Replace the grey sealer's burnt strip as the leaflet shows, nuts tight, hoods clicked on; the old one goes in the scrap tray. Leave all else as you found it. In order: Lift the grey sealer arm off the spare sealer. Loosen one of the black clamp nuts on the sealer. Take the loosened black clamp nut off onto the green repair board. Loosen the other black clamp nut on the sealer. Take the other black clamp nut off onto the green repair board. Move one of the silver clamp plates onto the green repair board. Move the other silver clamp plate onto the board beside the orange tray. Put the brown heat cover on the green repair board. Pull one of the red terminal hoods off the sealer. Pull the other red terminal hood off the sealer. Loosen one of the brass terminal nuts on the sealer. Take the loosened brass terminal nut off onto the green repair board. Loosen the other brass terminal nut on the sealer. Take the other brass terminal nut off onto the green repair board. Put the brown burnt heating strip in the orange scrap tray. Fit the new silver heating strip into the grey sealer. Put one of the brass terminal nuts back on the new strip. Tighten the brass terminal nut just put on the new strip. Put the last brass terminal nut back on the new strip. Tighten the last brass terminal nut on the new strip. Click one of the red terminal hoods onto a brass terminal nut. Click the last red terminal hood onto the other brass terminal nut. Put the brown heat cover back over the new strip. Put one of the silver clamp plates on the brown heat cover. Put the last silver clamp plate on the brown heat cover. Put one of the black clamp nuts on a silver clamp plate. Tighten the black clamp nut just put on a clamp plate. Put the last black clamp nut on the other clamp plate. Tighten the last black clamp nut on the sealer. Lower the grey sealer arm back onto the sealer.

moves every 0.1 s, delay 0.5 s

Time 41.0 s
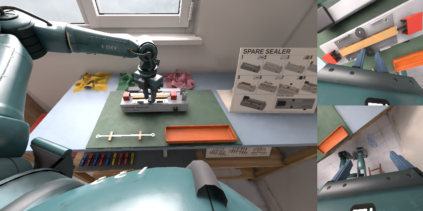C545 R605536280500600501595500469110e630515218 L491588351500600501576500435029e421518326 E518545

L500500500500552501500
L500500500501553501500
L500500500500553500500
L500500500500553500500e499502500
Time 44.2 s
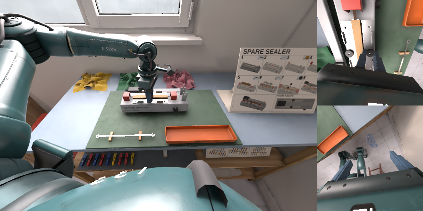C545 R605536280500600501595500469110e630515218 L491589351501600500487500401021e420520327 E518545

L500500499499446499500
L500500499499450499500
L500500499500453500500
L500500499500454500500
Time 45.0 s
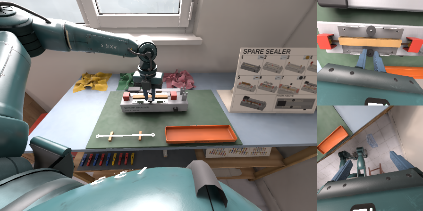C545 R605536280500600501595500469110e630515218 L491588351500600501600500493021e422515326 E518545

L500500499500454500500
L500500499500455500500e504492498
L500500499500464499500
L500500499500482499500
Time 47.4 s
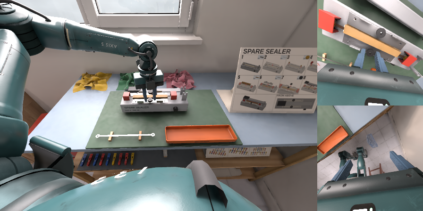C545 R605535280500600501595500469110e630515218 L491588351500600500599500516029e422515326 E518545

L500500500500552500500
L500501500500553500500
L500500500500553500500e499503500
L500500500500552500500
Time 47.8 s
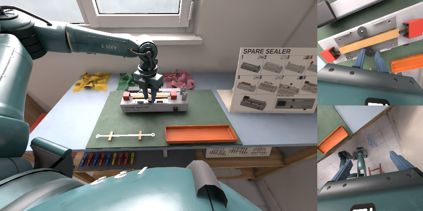C545 R605535280500600501595500469110e630515218 L491588351500600500582500442029e421518326 E518545

L500499500501552500500
L500500500501552501500
L500500500500552501500
L501500500500553501500e501502501
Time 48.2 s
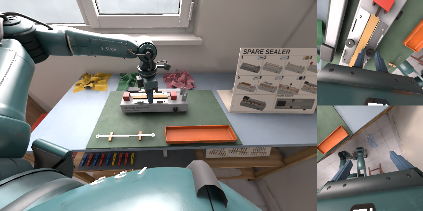C545 R605536280500600501595500469110e630515218 L491589351501600500509500400029e420520327 E518545

L500500500500553500500
L500500500500552500500
L499501500500552501500
L500500500500552501500e501503501
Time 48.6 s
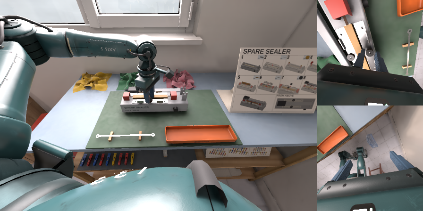C545 R605535280500600501595500469110e630515218 L491588351501600501445501416029e420522327 E518545

L500500500500548500500
L500500500500531500500
hold
hold
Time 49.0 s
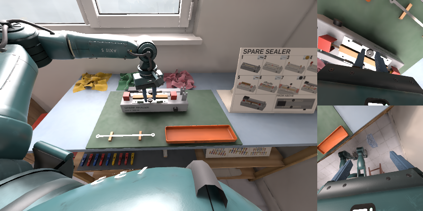C545 R605536280500600501595500469110e630515218 L491588351501600500402501479029e419524327 E518545

L500500500500500500471
hold
hold
hold
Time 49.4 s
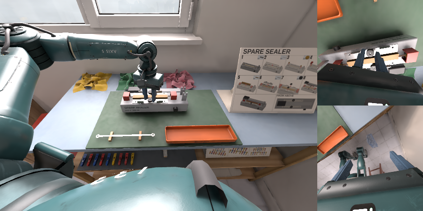C545 R605536280500600501595500469110e630515218 L491588351500600500410500543029e419525327 E518545

L500500500500496500500
L500500500500477500500e502496500
L500500500500456500500
L500500500500444500500
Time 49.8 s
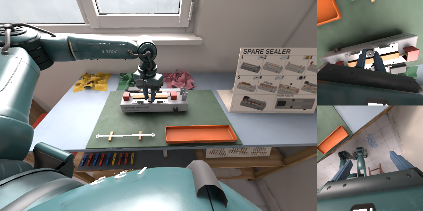C545 R605536280500600501595500469110e630515218 L491588351500600500410500544022e419525327 E518545

L500500500500444499500e500495499
L500500500500443499500
L500500500500442499500
L499500500500443499500e501496499
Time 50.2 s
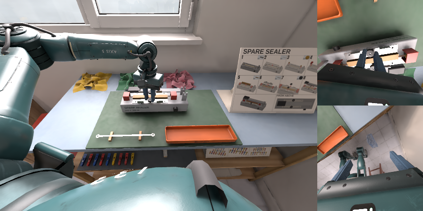C545 R605536280500600501595500469110e630515218 L491589351500600500405500531022e419525327 E518545

L499500500500444499500
L499500500500443500500
L499500500500443500500e502493499
L499500500500443500500
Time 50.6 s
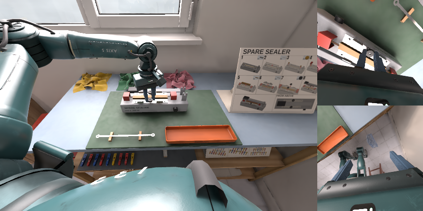C545 R605536280500600501595500469110e630515218 L491589351500600500412500452022e420523327 E518545

L499500499500444500500
L499500499500443500500
L499500499500443500500e501492498
L499500499500443500500
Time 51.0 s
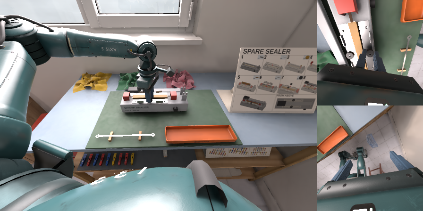C545 R605536280500600501595500469110e630515218 L491588351501600500477500403022e420521327 E518545

L499500499499444500500
L499500499499448500500
L500500499500452500500e502492498
L500500499500454500500
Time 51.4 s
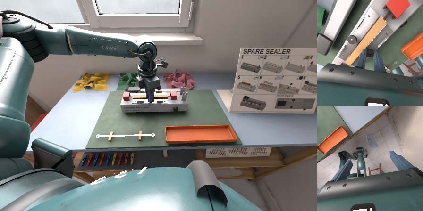C545 R605536280500600501595500469110e630515218 L491588351500600501557500418022e421519326 E518545

L500500499499454499500
L500500499499454499500
L500500499500455499500e503492498
L500500499500455500500
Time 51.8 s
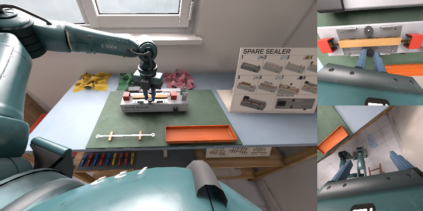C545 R605536280500600501595500469110e630515218 L491588351500600501599500484022e421516326 E518545

L500500499500454500500
L500500499499454499500
L500500499499457499500
L500500499500473500500
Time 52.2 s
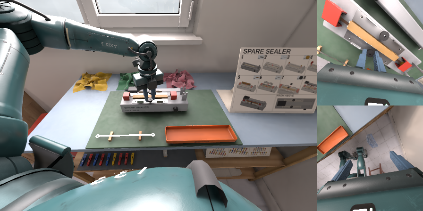C545 R605535280500600501595500469110e630515218 L491588351500600500587500549022e422514325 E518545

L501500499500490500500
hold
hold
L500500499500501500510
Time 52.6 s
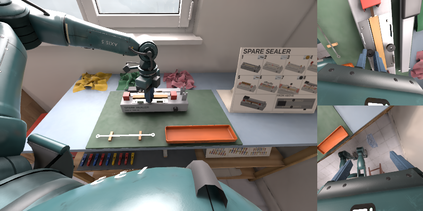C545 R605535280500600501595500469110e630515218 L491588351500600500538500593021e424511325 E518545

L500500499500501500508
hold
hold
L501500501500504500500
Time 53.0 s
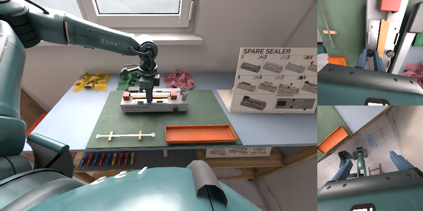C545 R605535280500600501595500469110e630515218 L491588351500600500514500599021e424510324 E518545

L501500501500521500500
L500500500500541500500e498504501
L499500500500551500500
L500499500500552500500
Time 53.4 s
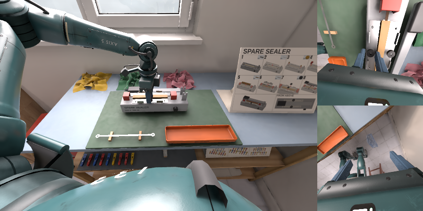C545 R605535280500600501595500469110e630515218 L491588351499600500514500599029e424510324 E518545

L500500500500552500500
L500500500500552500500
L500500500501552501500e498504501
L500500500501552501500
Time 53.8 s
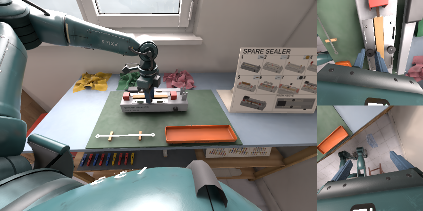C545 R605535280500600501595500469110e630515218 L491588351500600500543500590029e424511325 E518545

L500500500500553500500
L500500500500553500500
L500501500500553500500e499504501
L500500500500552500500
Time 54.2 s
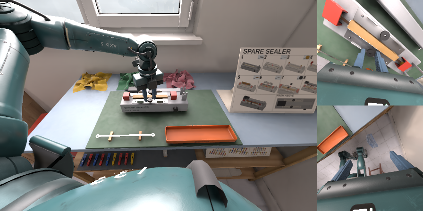C545 R605535280500600501595500469110e630515218 L491588351500600500594500534029e422515326 E518545

L500500500500551500500
L500500500500552501500
L500500500501553501500
L500500500500553500500e498503500
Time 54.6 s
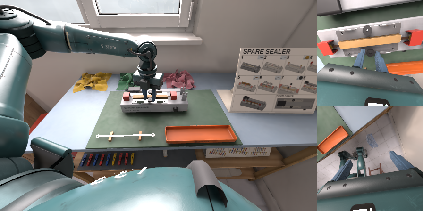C545 R605536280500600501595500469110e630515218 L491588351500600501591500459029e421517326 E518545

L499500500500552500500
L500500501500553500500
L501500500500552501500
L500500500500553501500e500503501
